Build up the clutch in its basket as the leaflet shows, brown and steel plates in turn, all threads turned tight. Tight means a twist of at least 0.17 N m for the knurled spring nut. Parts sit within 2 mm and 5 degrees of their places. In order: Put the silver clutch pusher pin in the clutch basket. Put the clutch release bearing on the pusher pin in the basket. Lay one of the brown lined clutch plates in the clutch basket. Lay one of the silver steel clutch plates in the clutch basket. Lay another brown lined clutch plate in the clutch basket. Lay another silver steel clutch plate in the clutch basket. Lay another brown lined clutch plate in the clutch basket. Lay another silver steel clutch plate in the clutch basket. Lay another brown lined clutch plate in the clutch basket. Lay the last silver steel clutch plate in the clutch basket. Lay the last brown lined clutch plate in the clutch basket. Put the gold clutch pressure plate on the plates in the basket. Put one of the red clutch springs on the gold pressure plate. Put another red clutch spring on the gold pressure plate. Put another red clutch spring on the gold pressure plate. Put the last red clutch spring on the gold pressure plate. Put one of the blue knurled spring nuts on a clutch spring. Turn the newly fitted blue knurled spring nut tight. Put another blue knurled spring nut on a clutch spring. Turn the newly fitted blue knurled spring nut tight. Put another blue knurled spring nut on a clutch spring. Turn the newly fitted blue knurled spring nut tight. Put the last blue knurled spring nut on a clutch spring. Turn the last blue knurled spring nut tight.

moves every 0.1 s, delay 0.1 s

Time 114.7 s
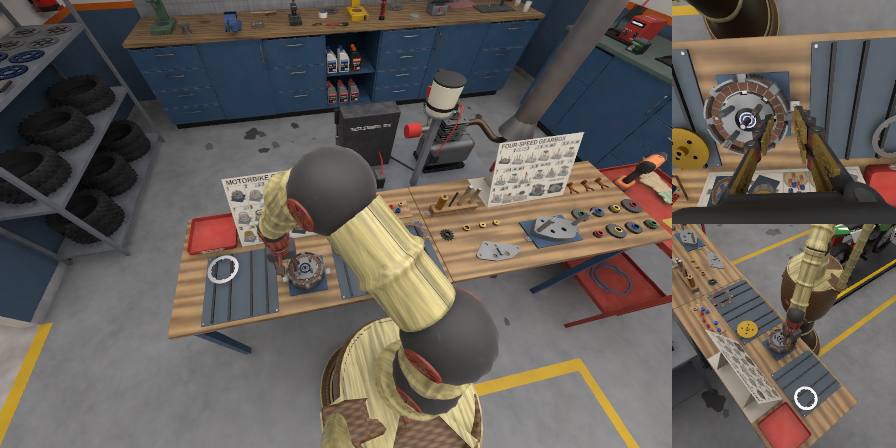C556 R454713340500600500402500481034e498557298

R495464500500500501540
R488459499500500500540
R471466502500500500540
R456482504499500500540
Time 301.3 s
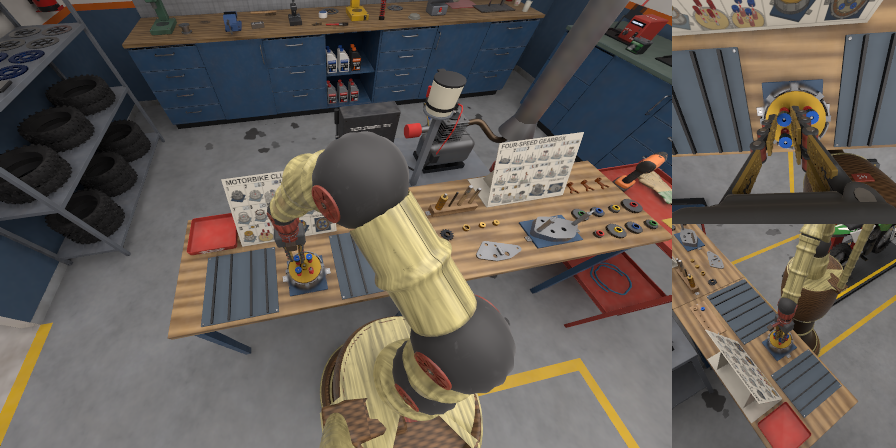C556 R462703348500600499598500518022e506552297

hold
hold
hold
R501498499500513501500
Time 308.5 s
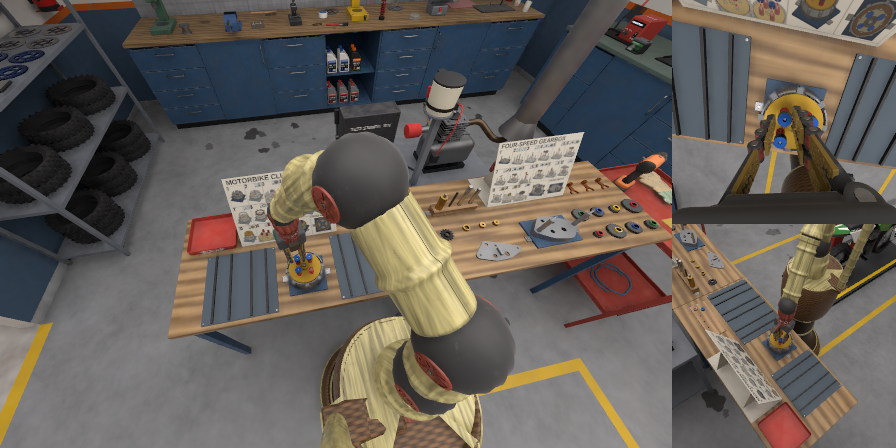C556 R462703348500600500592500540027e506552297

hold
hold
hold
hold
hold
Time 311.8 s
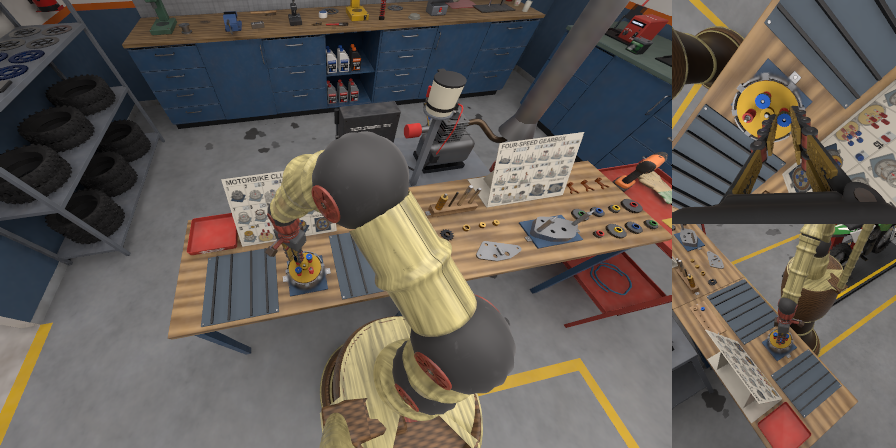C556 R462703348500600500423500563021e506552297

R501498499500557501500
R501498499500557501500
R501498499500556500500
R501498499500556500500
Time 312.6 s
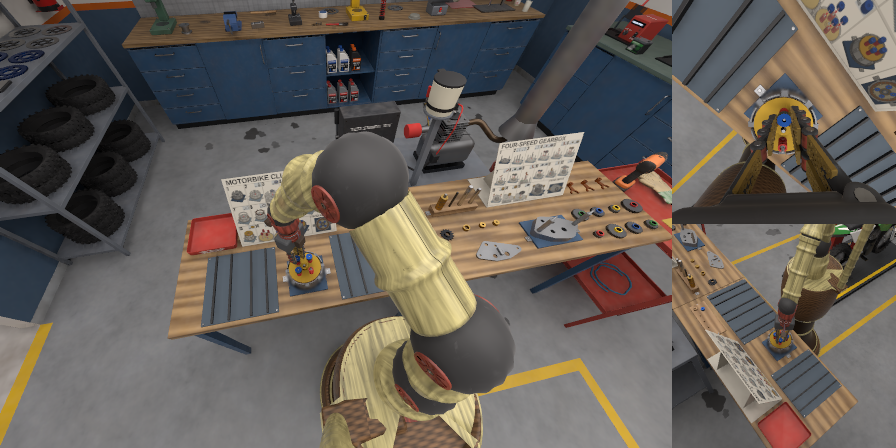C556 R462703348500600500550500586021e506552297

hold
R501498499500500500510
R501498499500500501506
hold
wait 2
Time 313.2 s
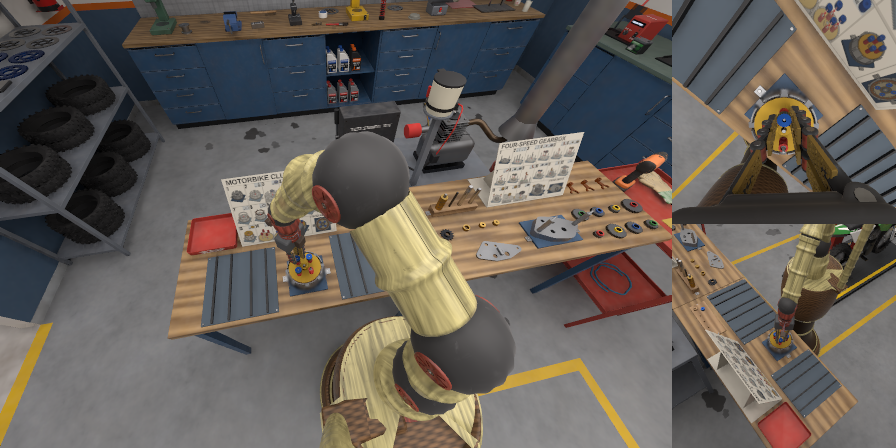C556 R462703348500600500551500586023e506552297

R501499499
R501496499500495500500
R502492499500485500500
R502491499500471500500
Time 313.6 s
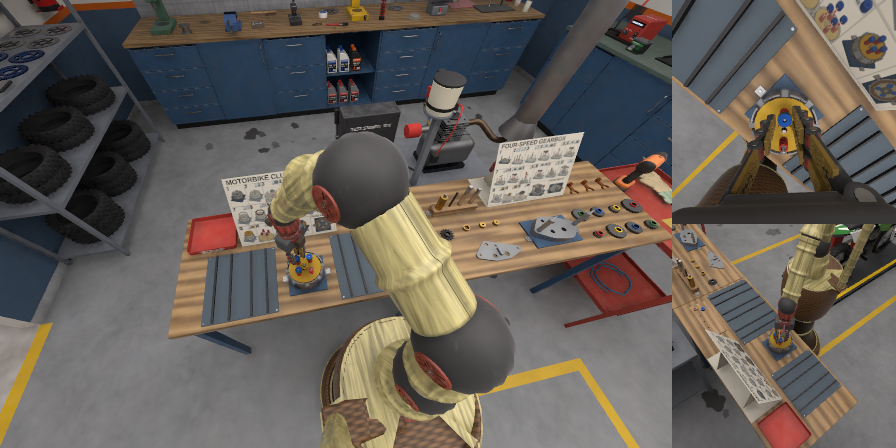C556 R462703348500600500549500587027e506552297

R502494499500456500500
R501497499500446499500
R501499500500442500500
R501499499500442500500
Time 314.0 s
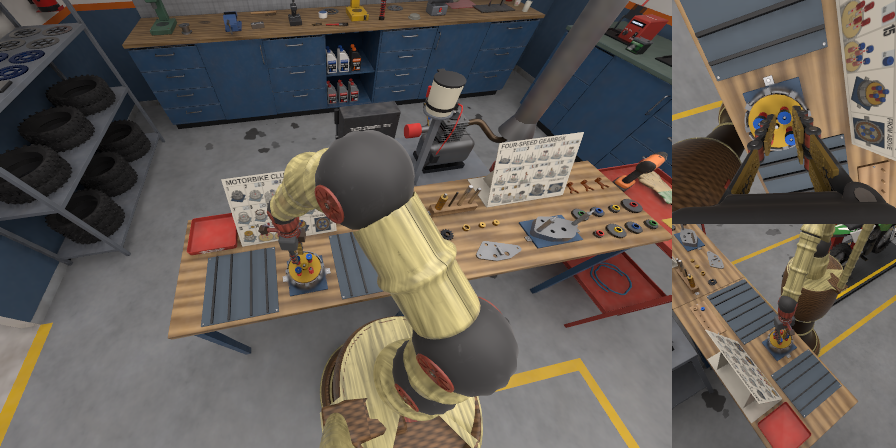C556 R462701348500600500494500600027e506551296

R502499499501442500500
R502498499501442500500
R502498499500442500500
R501498500500442500500
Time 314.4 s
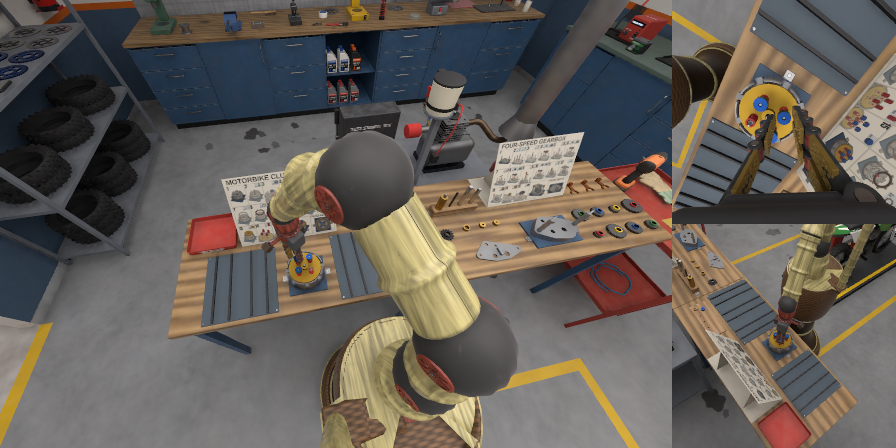C556 R462701348500600500422500563027e507551296

R501498500500442500500
R501498499500441500500
R501498499500441500500
R501498499501442500500
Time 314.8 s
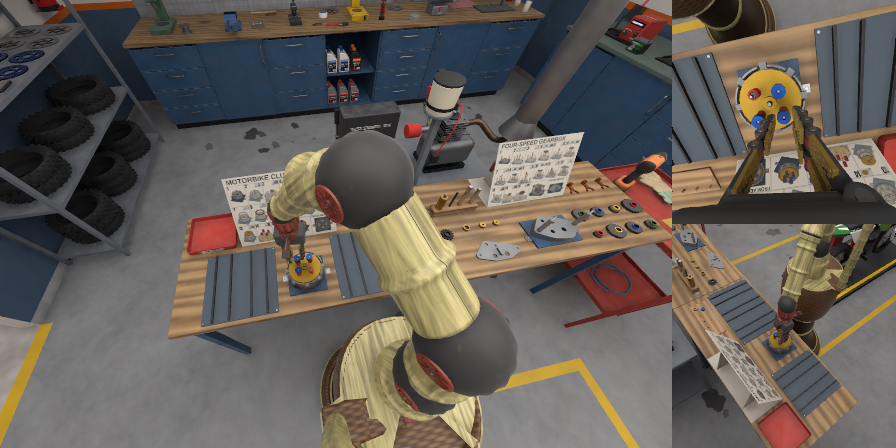C556 R462701348500600499401500485027e507551296

R501499500501442500500
R502499499501442500500
R501499499500442500500
R501498499500442500500
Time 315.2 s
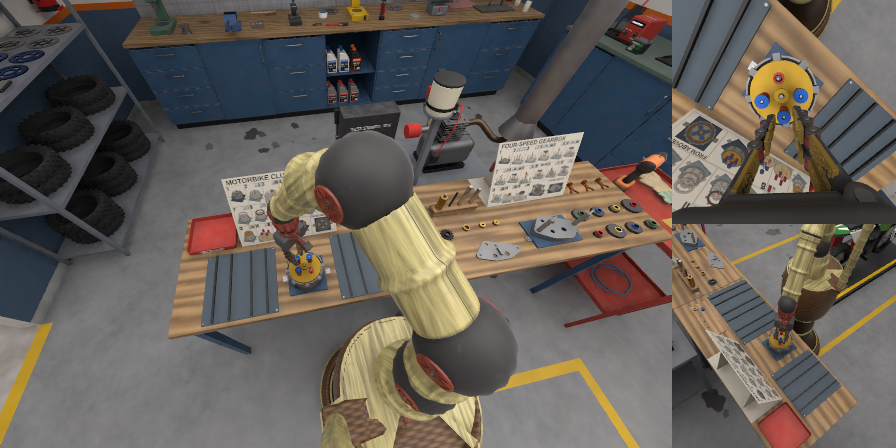C556 R462701348500600500445500417027e507551296

R501498500500442500500
R501498500501442500500
R501498499501442500500
R501498498501441500500
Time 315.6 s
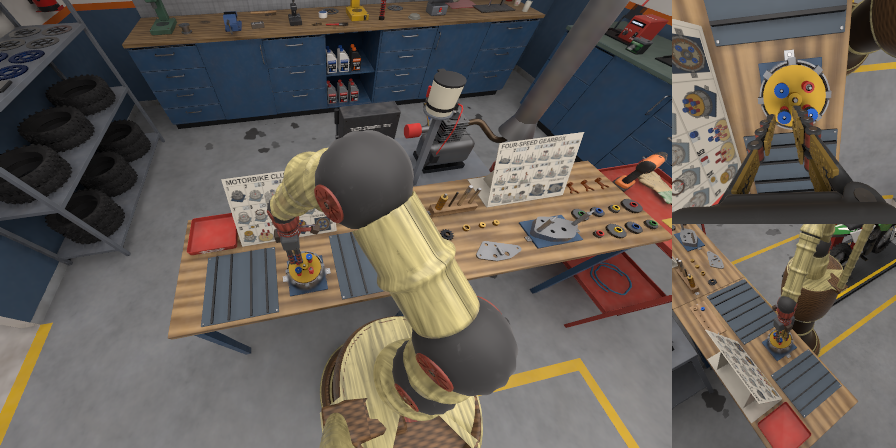C556 R462701348500600499524500403027e507551296

R501498498500441500500
R501498499500442500500
R501499500501442500500
R501499499501442500500
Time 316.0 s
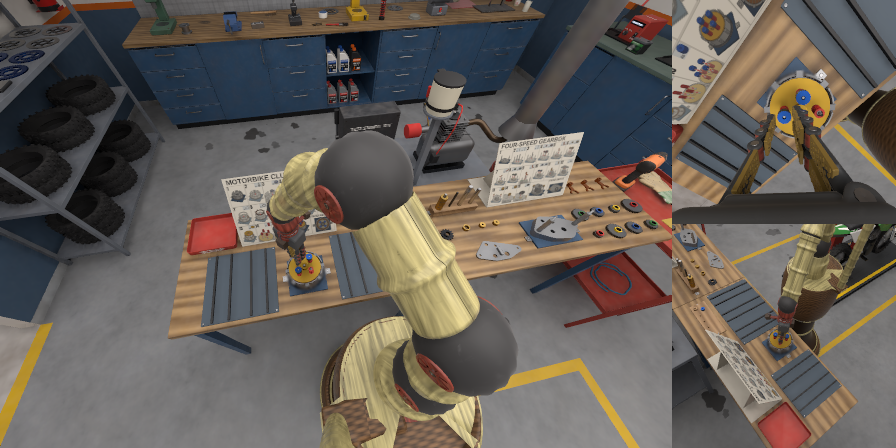C556 R462701348500600499588500453027e507551296

R501498498500442500500
R502500499500449500500
R502505500500462500500
R502506499500477500500
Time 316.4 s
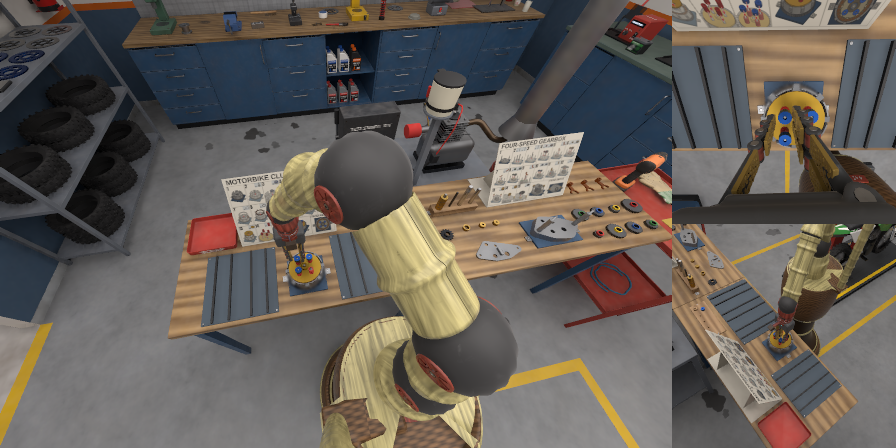C556 R462701348500600500595500530027e506552296

R501502499500490500500
hold
hold
hold
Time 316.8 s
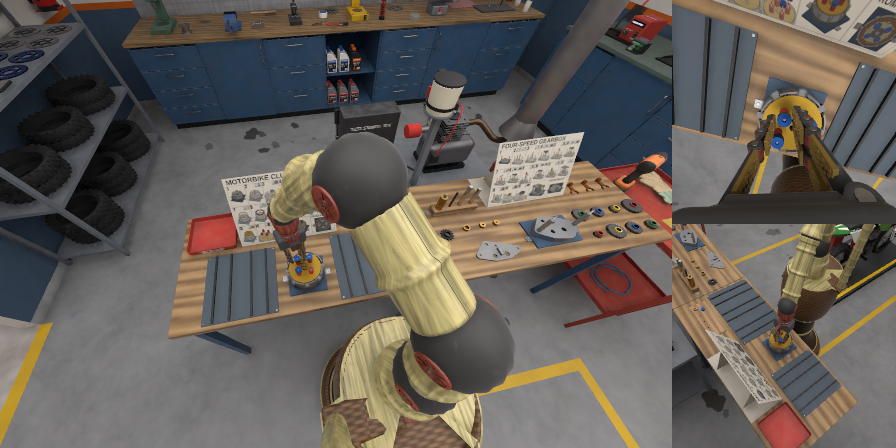C556 R462703348500600499587500550027e506552297

R501499499500500500485
hold
hold
hold
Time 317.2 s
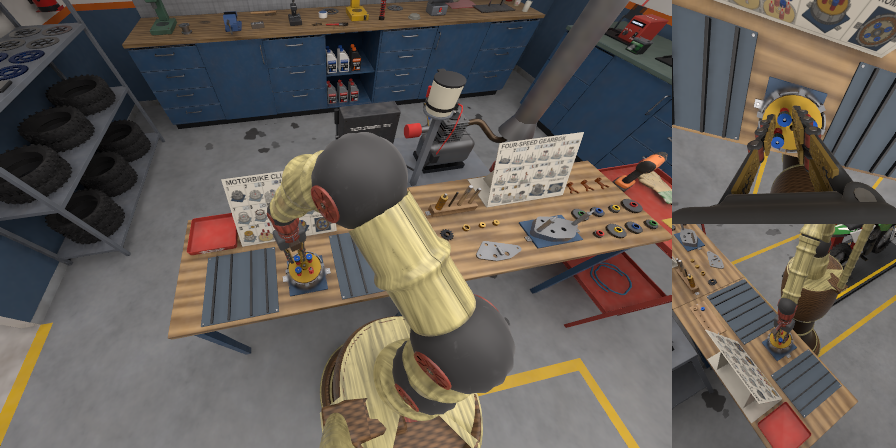C556 R462703348500600499587500550027e505553297

hold
hold
hold
hold
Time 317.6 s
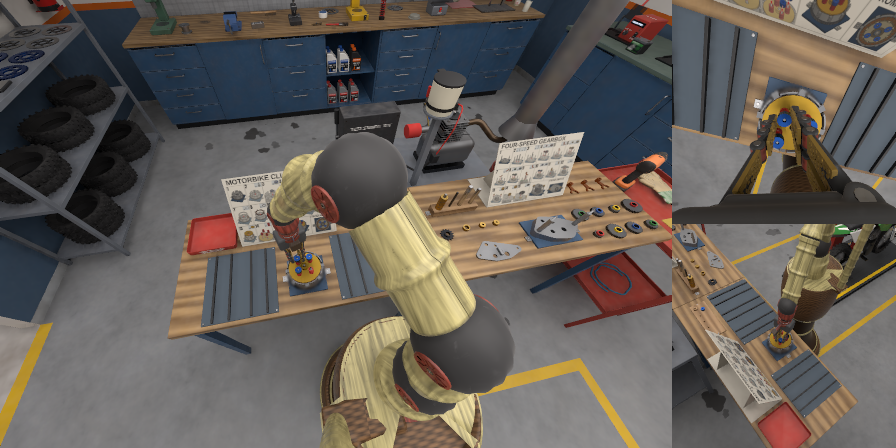C556 R462703348500600499587500550022e505553297

hold
hold
R501498499500512501500
R501498499500534501500
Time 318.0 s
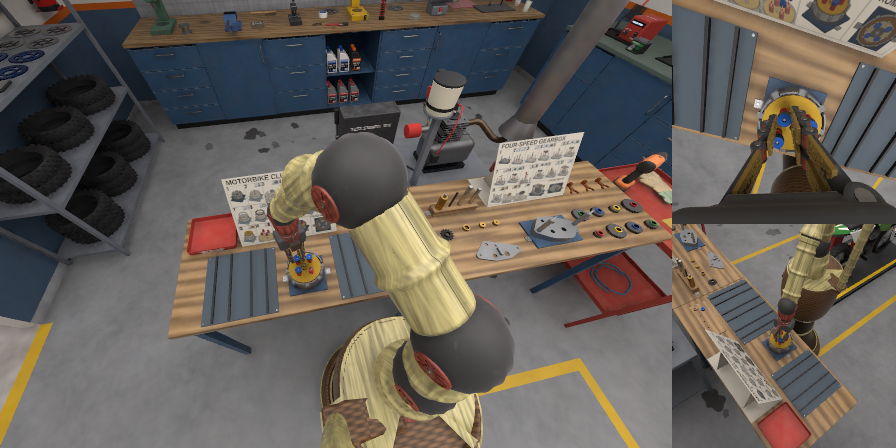C556 R462703348500600499587500550021e505553297

R501498499500551500500
R501498499500557500500
R501498499500558500500
R501498499500558500500
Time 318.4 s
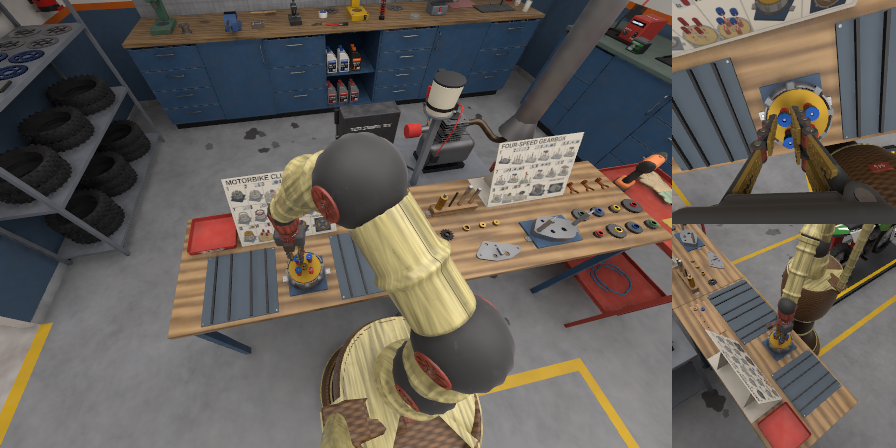C556 R462703348500600500600500490021e506553297

R501498499500557501500
R501498499500557501500
R501498499500558501500
R501498499500558501500
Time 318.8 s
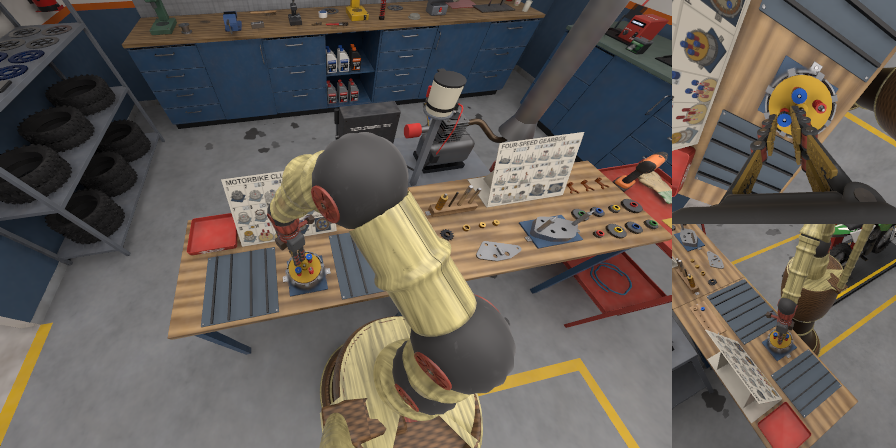C556 R462703348500600500561500421021e506553297

R501498499500558501500
R501498499500558501500
R501498499500557501500
R501498499500557501500
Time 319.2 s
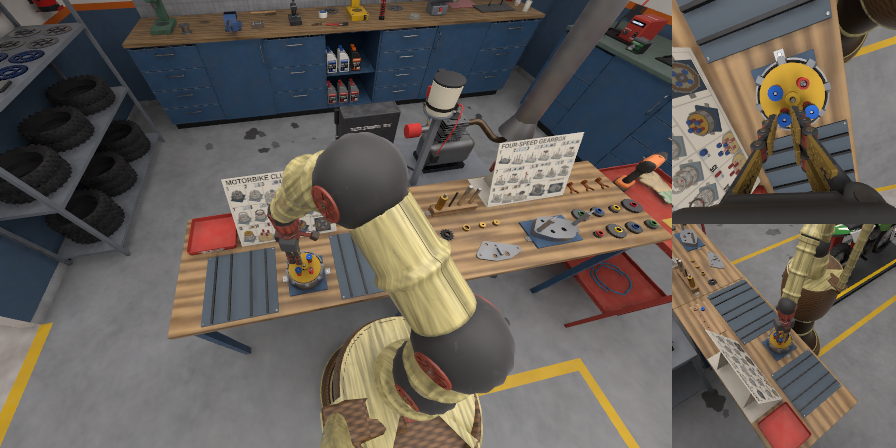C556 R462703348500600500483500402021e505553297

R501498499499558501500
R501498499499558501500
R501498499500558501500
R500498499500558501500
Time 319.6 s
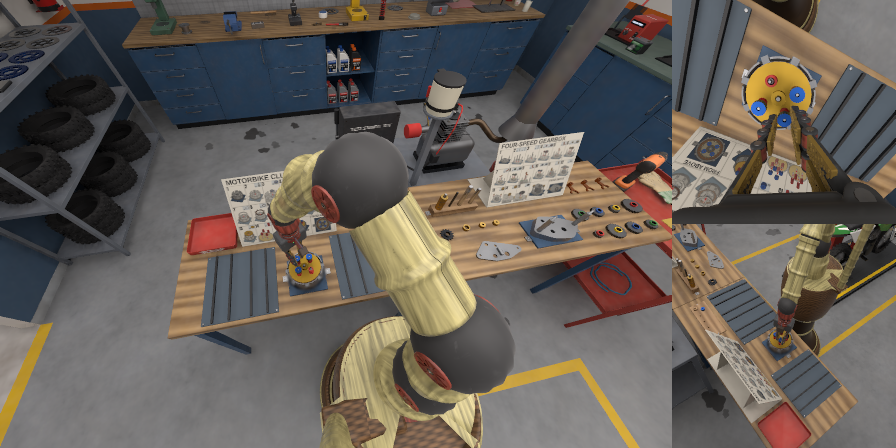C556 R462703348500600500416500446021e506553297

R500498499500557501500
R500498499500557501500
R500498499500558501500
R500498499500558501500
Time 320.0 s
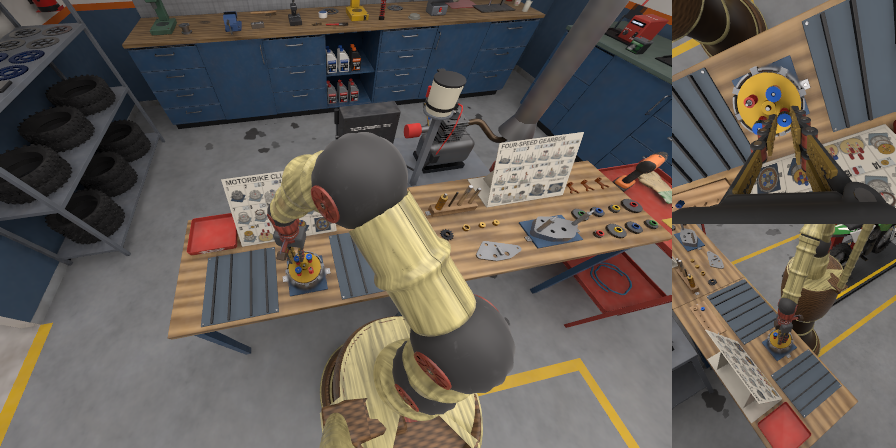C556 R462703348501600500403501524021e505553297

R500498499500557501500
R500498499500557501500
R501498499500558501500
R501498499500558501500
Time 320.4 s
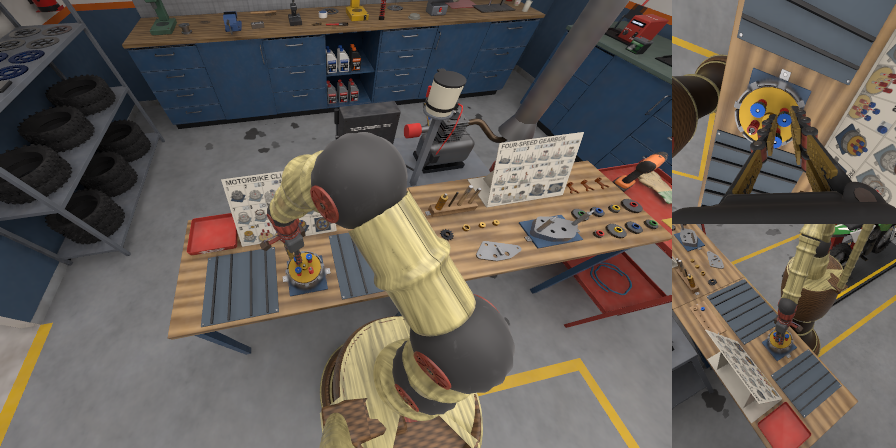C556 R462703348501600500452501588021e505553297

R501498499500558501500
R501498499500557501500
R501498499500545500500
R501498499500524500500
